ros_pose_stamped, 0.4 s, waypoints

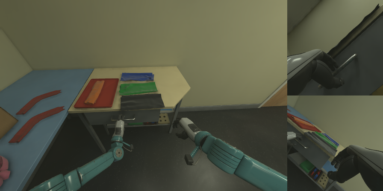R 442 -160 863, 34 20 -92, 91 15 38, 20, tips 15 29 124, 21 64 125, 4 64 125. L 604 143 718, 87 3 -50, -50 -2 -87, 35, tips 15 -22 125, 21 -72 126, 4 -72 125. Base. Head 0 41. Camera 170 0 1326, 75 0 -66, 0 -100 0
right_pose: {position: {x: 0.4422, y: -0.1603, z: 0.8633}, orientation: {x: 0.622, y: 0.756, z: 0.190, w: 0.071}}
right_gripper: {position: 0.0203}
right_thumb: {thumb_x: 0.0152, thumb_y: 0.0290, thumb_z: 0.1240}
right_index: {index_x: 0.0209, index_y: 0.0643, index_z: 0.1253}
right_middle: {middle_x: 0.0043, middle_y: 0.0643, middle_z: 0.1252}
left_pose: {position: {x: 0.6039, y: 0.1429, z: 0.7185}, orientation: {x: -0.623, y: 0.602, z: -0.347, w: 0.359}}
left_gripper: {position: 0.0352}
left_thumb: {thumb_x: 0.0153, thumb_y: -0.0218, thumb_z: 0.1246}
left_index: {index_x: 0.0210, index_y: -0.0721, index_z: 0.1255}
left_middle: {middle_x: 0.0039, middle_y: -0.0719, middle_z: 0.1251}
base: {forward: 0.0000, left: 0.0000, turn_left: 0.000}
head: {pan: 0.000, tilt: 0.720}

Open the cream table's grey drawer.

right_pose: {position: {x: 0.4422, y: -0.1604, z: 0.8633}, orientation: {x: 0.622, y: 0.756, z: 0.190, w: 0.071}}
right_gripper: {position: 0.0204}
right_index: {index_x: 0.0210, index_y: 0.0647, index_z: 0.1257}
right_middle: {middle_x: 0.0043, middle_y: 0.0641, middle_z: 0.1251}
left_pose: {position: {x: 0.6054, y: 0.1431, z: 0.7171}, orientation: {x: -0.622, y: 0.600, z: -0.350, w: 0.362}}
left_gripper: {position: 0.0251}
left_thumb: {thumb_x: 0.0153, thumb_y: -0.0278, thumb_z: 0.1246}
left_index: {index_x: 0.0210, index_y: -0.0661, index_z: 0.1255}
left_middle: {middle_x: 0.0039, middle_y: -0.0669, middle_z: 0.1251}
